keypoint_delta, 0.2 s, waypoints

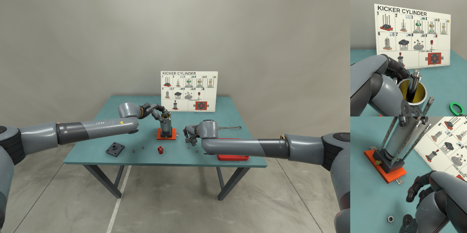R 83 570 434, -1 100 0, -33 0 95, 12, tips 17 27 107, 26 66 109, 6 43 74, -13 40 67. L -59 480 527, 70 71 -1, -2 0 -100, 49, tips 17 -14 123, 27 -79 125, 6 -79 125, -13 -41 58. Base. Head 0 42. Camera 634, 0 67 74, 100 0 0

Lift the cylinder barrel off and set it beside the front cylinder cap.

R500500500502500495499500504t500500500i500501500m500500500r500500500 L499489500500500515500501486t502476495i499510498m500515496r500500500 B500500500 E500500
